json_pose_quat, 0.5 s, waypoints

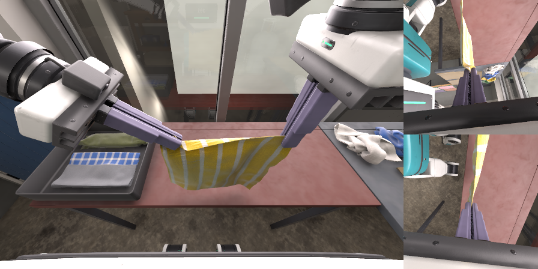R 305 -161 1091, 0 -7 -100, 100 0 0, 2. L 305 53 1086, 0 -76 -65, 100 0 0, 2. Base. Head 0 49. Camera 148 0 1282, 66 0 -75, 0 -100 0
{"right": {"position": [0.305, -0.161, 1.091], "rotation": [0.023, 0.708, 0.705, -0.025], "gripper": 0.002}, "left": {"position": [0.305, 0.053, 1.086], "rotation": [0.297, 0.641, 0.642, -0.297], "gripper": 0.002}, "base": [0.000, 0.000, 0.000], "head": [-0.002, 0.851]}

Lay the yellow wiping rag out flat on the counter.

{"right": {"position": [0.298, -0.193, 1.090], "rotation": [0.023, 0.708, 0.705, -0.026], "gripper": 0.000}, "left": {"position": [0.300, 0.021, 1.084], "rotation": [0.340, 0.620, 0.620, -0.340], "gripper": 0.000}}
